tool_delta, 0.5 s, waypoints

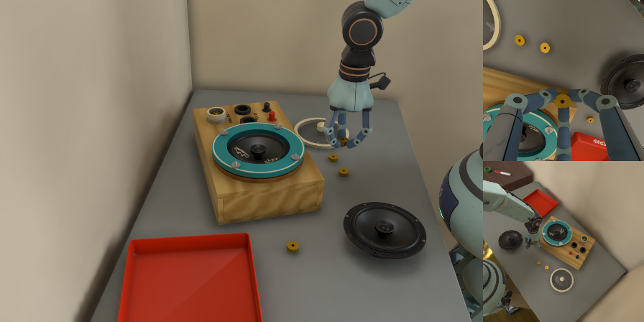R 224 536 844, 0 100 0, -1 0 -100, 18, tips 0 -18 146, 13 9 146, -15 9 146. Base. Camera 688, 0 58 82, 100 -1 0

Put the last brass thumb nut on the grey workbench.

R537492558500500590485t500510495i491493495m509494495 B500500500
